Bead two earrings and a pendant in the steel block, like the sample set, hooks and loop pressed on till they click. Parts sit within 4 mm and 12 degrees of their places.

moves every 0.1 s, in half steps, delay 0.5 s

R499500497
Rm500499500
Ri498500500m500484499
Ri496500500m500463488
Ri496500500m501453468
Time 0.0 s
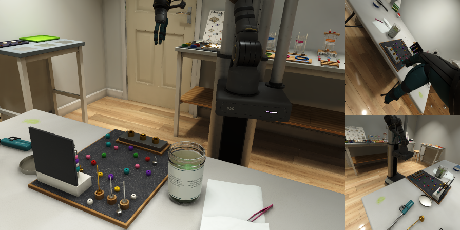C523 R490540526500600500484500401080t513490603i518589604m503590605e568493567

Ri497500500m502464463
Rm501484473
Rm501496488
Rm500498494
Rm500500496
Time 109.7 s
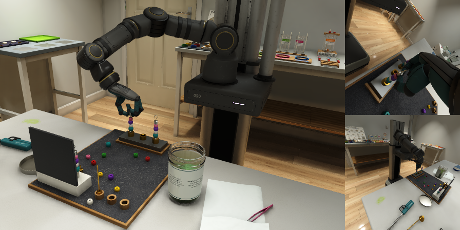C523 R471589452505600499598495479002t515527590i516547591m505537557e484523517

hold
Rm500500503
hold
hold
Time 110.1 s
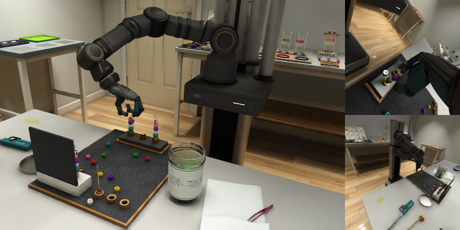C523 R471589452505600499598495479007t515524590i516550591m505537557e484524518

R500496500500508500500
R500490500500520500500
R500482500501540498500
R499480502499558497500e506480562
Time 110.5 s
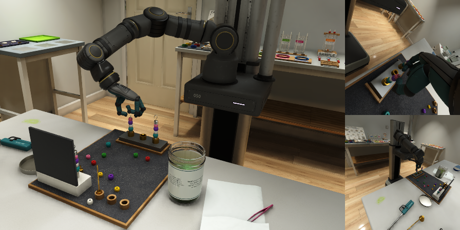C523 R471589452505600499598495479011t515522590i515557591m505537562e484523518

R497482501499574497500
R497488501498582499500
R499494502498586499500
R499498502498588499500
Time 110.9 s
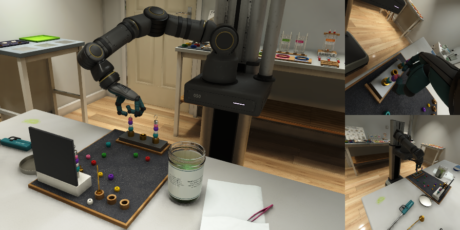C523 R471588452505600499596495472011t515523590i515557591m505537562e484522521

R499498504498588499500
R497498503498588499500
R497500501498586499500
R497500501498586499500
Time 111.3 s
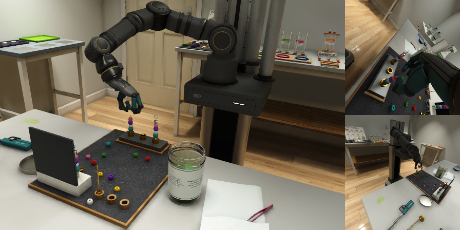C523 R470585452504600496574494433011t515523590i515557591m505537562e487516533

R497500501498586499500
R500500500500588500500
R500500500499588502500
R498502499499588502500
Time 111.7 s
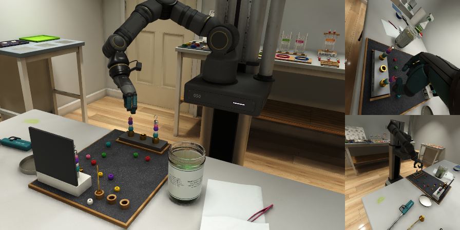C523 R470585452502600494530494405011t515523590i515557591m505537562e494505541

R497502501499586502500t500502500i500498500
R496502499499582502500i500498499m500500499
R496498499499572504500i500498500m500500501
R496498499499554504500t500504500i500496500
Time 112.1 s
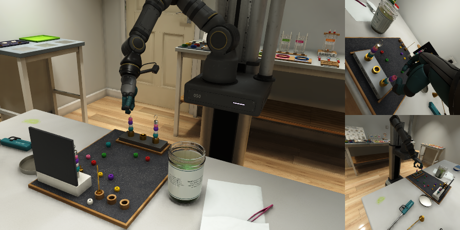C523 R470586453499600493477493403011t515523590i515557591m505537562e503489533

R497500501501534503500i500496501m500500501
R497502501502518501500i501496500
R500502500t500502500i501495500
Ri501495500
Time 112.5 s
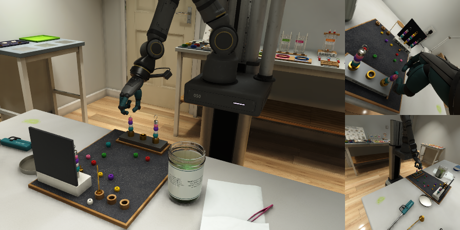C523 R470586453496600494432493427009t515524590i515555591m505537562e517479513

Rt500502500i500495500
R501500498500498500500t500503500i500495500
Ri501495500
Rt500504500
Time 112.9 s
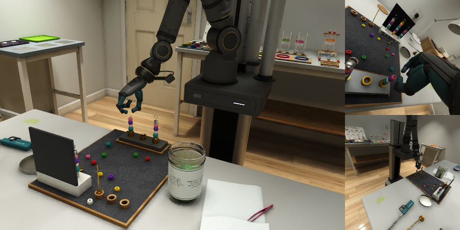C523 R469586453493600495418491443004t515527590i515551592m505537563e521478507

R498500499500488500500t500504500
R499502497500468500500t500504500
R498502499500450500500t500504500
R498500499500442500500t500500499i500499499
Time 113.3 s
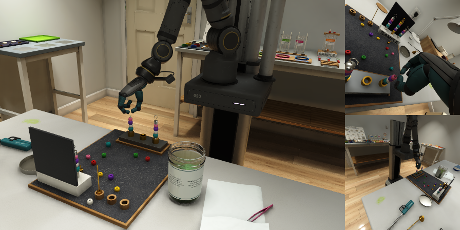C523 R469586453493600495418491443000t515530590i516545592m505537563e521478507

R498502499500450500500t500502499i500497498m500500498
R498510499m500500497
R498518499498488499500
R501524498m500500497
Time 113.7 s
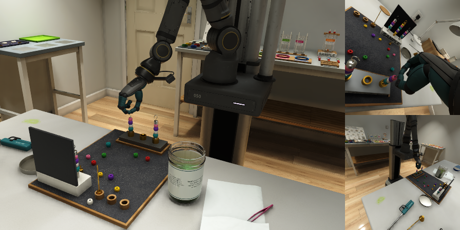C523 R470587452493600495425492434000t515533591i517543592m505537563e517479512

R500520500
Ri501497498m500500498
R499500497
R501488498
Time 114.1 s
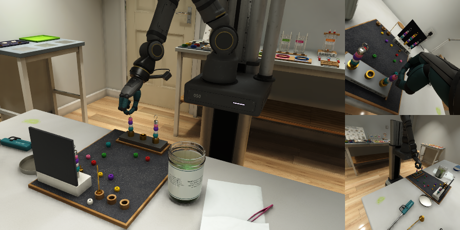C523 R469588453495600493445492417000t514533590i516542592m505537561e510482520

R499478497
R500470500
R499474502
hold
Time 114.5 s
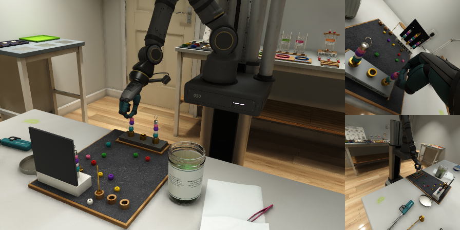C523 R469590453495600492445491417000t515534590i517542591m506537558e508484520

hold
hold
hold
R498484499506500496500t501501499i500499499
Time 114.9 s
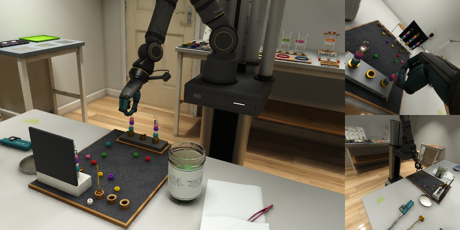C523 R469586452495600493445491417000t515534590i517542591m506537558e511482522

R496466505514500491500t500496500i499504501m500500502
R492444516525502484500t500491500i498511501m500500504
R487430527532504478500t500490501i499513500m500500504e557470479
R484422535535504475500t500492501i498510500
R486422535535504475500t500496500
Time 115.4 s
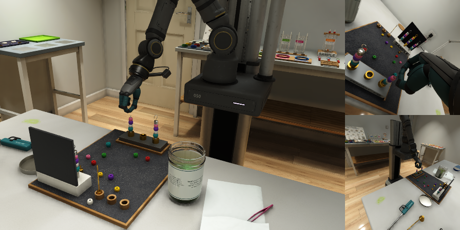C523 R469585453495600493445492417000t514533591i517542591m506537558e512481522

R488436530529504479500
R491454522523502485500
R495474513
hold
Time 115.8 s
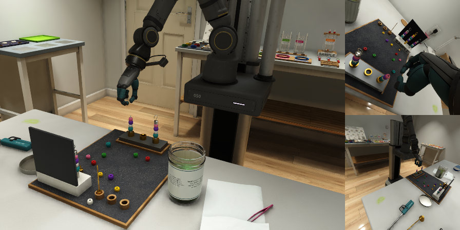C523 R468576456505600508444510418007t514525591i516553591m505537561e521476519

hold
hold
hold
hold
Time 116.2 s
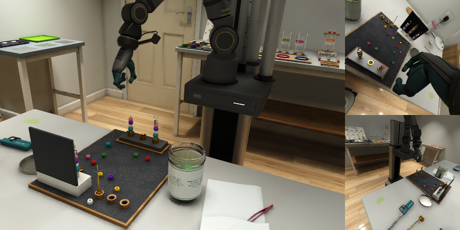C523 R467565462517596524445529422011t514523591i514556592m506537562e523475517

hold
B493500500
B482500500
B468500500
B456500500
B446500500
B440500501
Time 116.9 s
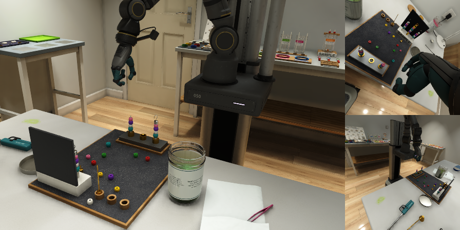C523 R467564462518595525445531422011t514523591i514556592m506537562e524475518

B436500501
B435501500
B438501500
B443500500
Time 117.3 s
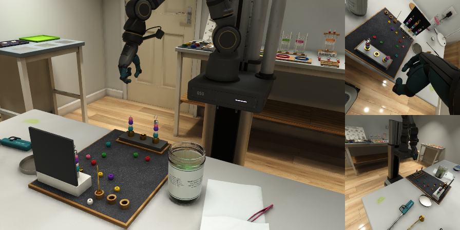C523 R473564476518595525445531422011t514523591i514556592m506537562e531475534

B451500500
B461500500
B473500501
B487500501
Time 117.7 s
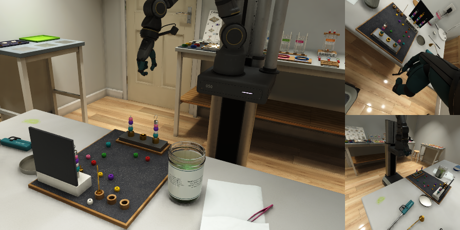C523 R484564500518595525445531422011t514523591i514556592m506537562e542475558

hold
hold
B498500500
B490500500
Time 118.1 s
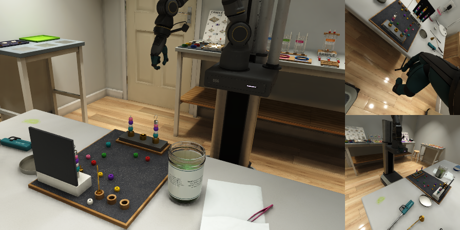C523 R493564518517595525445530422011t514523591i514556592m506537562e549475574

B478500500
B466500500
B454501500
B445501500
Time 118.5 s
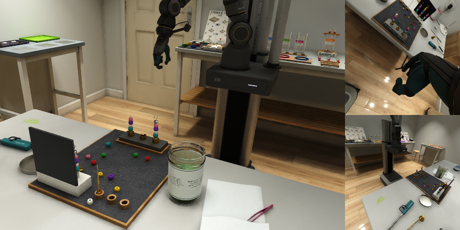C523 R493564519518595525446531422011t514523591i514556592m506537562e550475574

B439501500
B436500500
B436500500
B439500500
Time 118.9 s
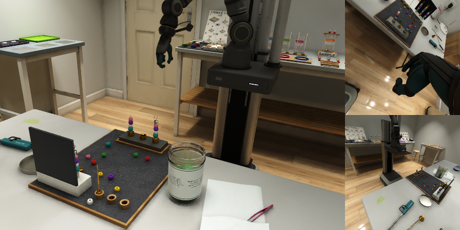C523 R498564528518595525446531422011t514523591i514556592m506537562e555475586

B444501500
B453501500
B463500500
B476500500
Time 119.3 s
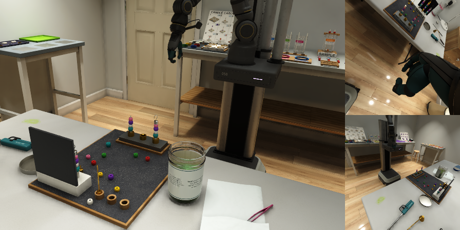C523 R509564552518595525445531422011t514523591i514556592m506537562e567475610

B489500500
hold
hold
hold
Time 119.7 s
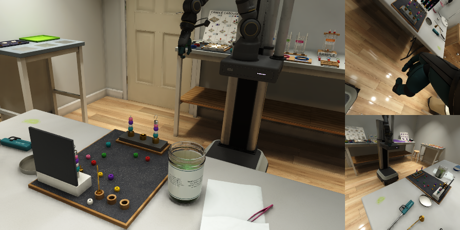C523 R519564573517595525445530422011t514523591i514556592m506537562e575475629

hold
hold
hold
B500500499
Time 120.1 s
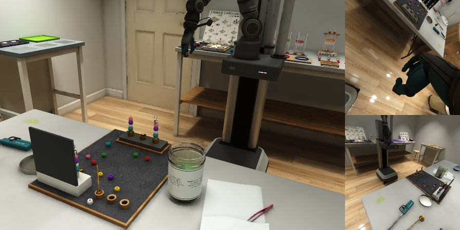C523 R520564576518595525446531422011t514523591i514556592m506537562e576475631

B499500494
B499501487
B498501478
B497501471
B496501464
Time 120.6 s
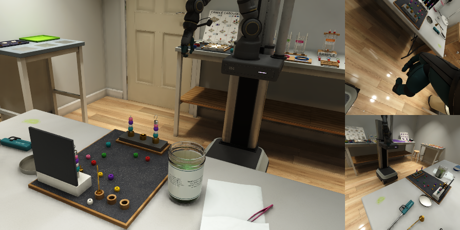C523 R520564577518595525445531422011t514523591i514556592m506537562e577475632

B495502457
B495502450
B495502444
B494502438
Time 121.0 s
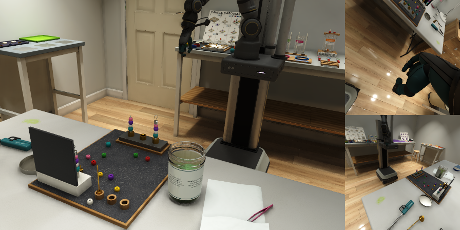C523 R516564582519595524441531425011t514523591i514556592m506537562e576475634

B493503433
B492503429
B492503425
B492503421
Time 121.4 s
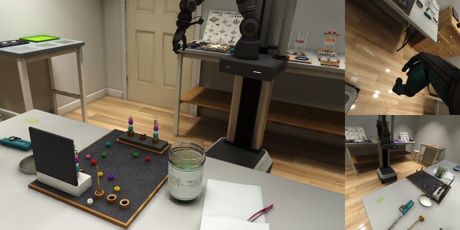C523 R510564598522595521431531434011t514523591i514556592m506537562e576475640

B492504418
B492504416
B492504415
B491503414
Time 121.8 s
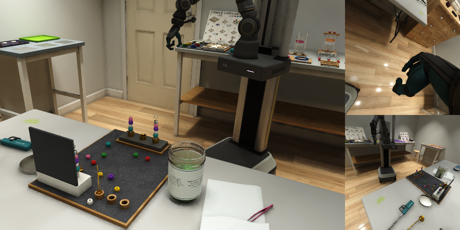C523 R504564621526595516419531450011t514523591i514556592m506537562e577475649

B491503414
B491504415
B492504416
B492503418
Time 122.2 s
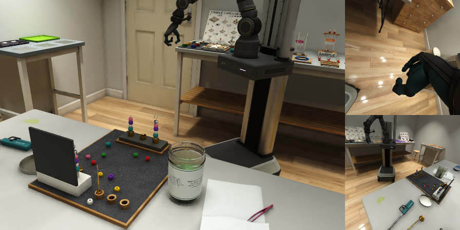C523 R503564650529595509409531471011t514523591i514556592m506537562e581475659

B492503421
B492503425
B493503429
B494503434
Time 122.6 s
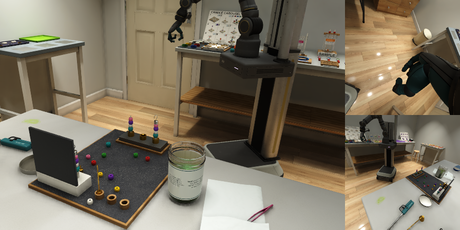C523 R509564678531595501405531495011t514523591i514556592m506537562e587475668

B494503439
B494502445
B495502451
B496502458
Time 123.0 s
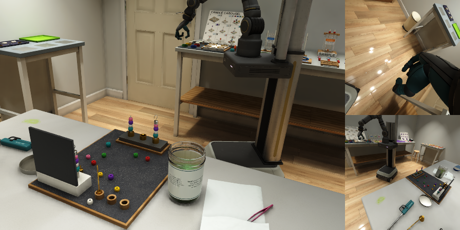C523 R521564702530595495406531516011t514523591i514556592m506537562e595475674

B496501465
B497501472
B498501479
B499501487
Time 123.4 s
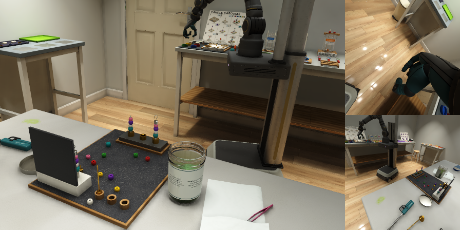C523 R533564717529595490410531532011t514523591i514556592m506537562e601475678

hold
hold
hold
hold
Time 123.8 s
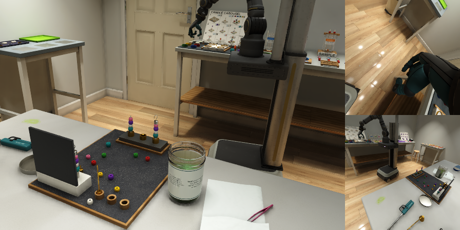C523 R540564725528595487413531539011t514523591i514556592m506537562e604475679

R500506500
R500514500e500514500
R500522500e500524500
R498528499e501534498
R497534501e501538498
R499544502e500544500
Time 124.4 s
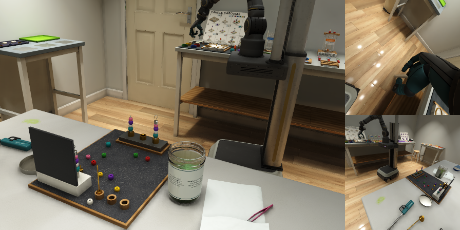C523 R541564725528595487414531540011t514523591i514556592m506537562e605475679

R499552502e499548502
R500558500e499550504
R500558500e499552504
R500556500e499552502
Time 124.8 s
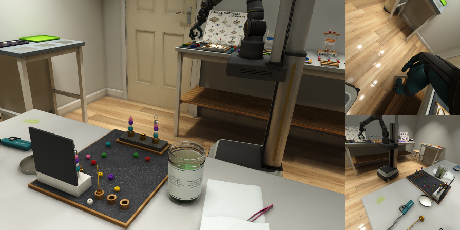C523 R541568725528595487414531540011t514523591i514556592m506537562e605480679

R500554500e499552502
R498552499e500550500
R498550499e500550500
R497550501e500550500
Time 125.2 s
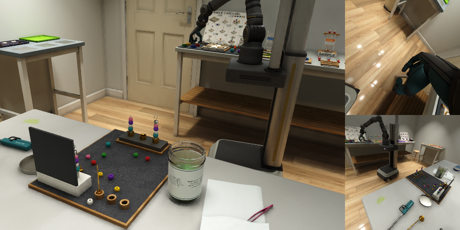C523 R541578725528595487414531540011t514523591i514556592m506537562e604489680

R499548502e500550500
R499550502e500550500
R500548500e501550498
R500550500e500550500
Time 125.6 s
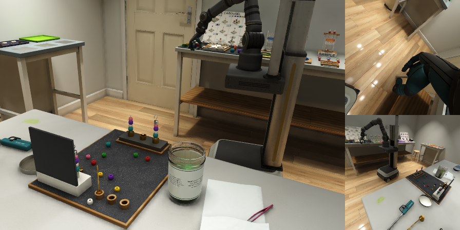C523 R541587725528595487414531540011t514523591i514556592m506537562e604498680

R500548500e500550500
R500548500e500550500
R500548500e500550500
R500548500e500550500
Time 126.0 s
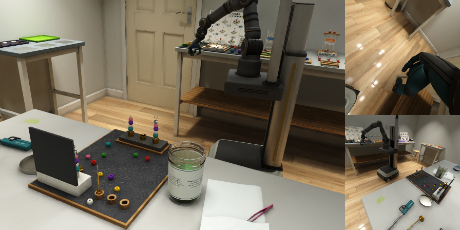C523 R541596725528595487414531540011t514523591i514556592m506537562e604507680

R500552500e499550502
R497548501e500550500
R497550501e500550500
R499548502e500550500
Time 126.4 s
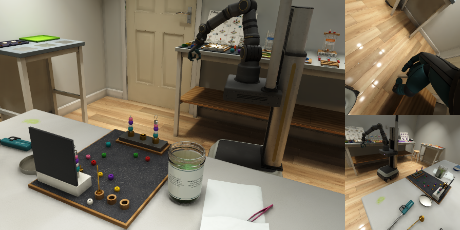C523 R541605725528595487414531540011t514523591i514556592m506537562e604516680

R500550500e500550500
R500548500e501550498
R500552500e500552500
R500550500e500552500
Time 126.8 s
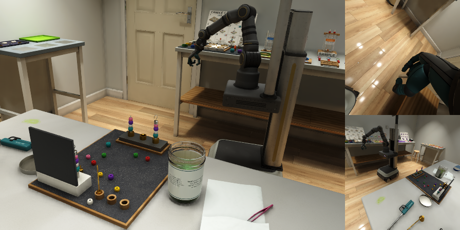C523 R541614725528595487414531540011t514523591i514556592m506537562e604525680

R500552500e500552500
R498552499e500552500
R500552500e500552500
R500550500e500552500
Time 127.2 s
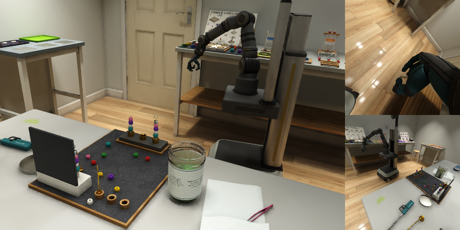C523 R541623725528595487414531540011t514523591i514556592m506537562e604534680

R500550500e500550500
R500550500e500550500
R499550502e500550500
R499550502e500552500
